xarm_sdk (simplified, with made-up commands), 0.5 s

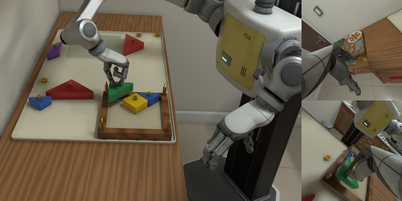R 534 -144 113, -1 3 -100, -95 31 2, 2, tips 16 37 134, 17 62 135, 7 49 68, -11 47 60. L 472 423 234, 0 0 -100, -100 0 0, 104, tips 9 10 133, 25 -112 135, 6 -113 135, -11 -113 131. Base. Camera 943 894 810, -39 -72 -57, -90 43 6
right.set_servo_cartesian([533.8, -144.4, 113.0, 178.8, 1.5, -108.0])
right.set_gripper_position(14)
right.move_thumb(16.4, 37.4, 134.0)
right.move_index(17.2, 62.0, 135.5)
right.move_middle(7.0, 48.7, 68.0)
right.move_ring(-10.9, 46.9, 60.2)
left.set_servo_cartesian([472.3, 423.3, 233.8, -179.8, -0.1, -90.0])
left.set_gripper_position(850)
left.move_thumb(8.8, 9.9, 133.1)
left.move_index(24.9, -112.4, 134.9)
left.move_middle(6.5, -112.6, 135.3)
left.move_ring(-11.3, -113.3, 131.3)
base.move(0.0, 0.0, 0.0)

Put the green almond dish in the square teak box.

right.set_servo_cartesian([533.4, -144.5, 84.3, 178.8, 1.4, -108.5])
right.set_gripper_position(0)
right.move_thumb(15.9, 49.9, 130.1)
right.move_index(19.1, 50.4, 131.6)
right.move_middle(7.0, 48.7, 67.8)
right.move_ring(-10.9, 47.0, 60.2)
left.set_servo_cartesian([472.3, 423.2, 233.8, -179.8, 0.0, -90.0])
base.move(-0.1, -0.1, 0.0)
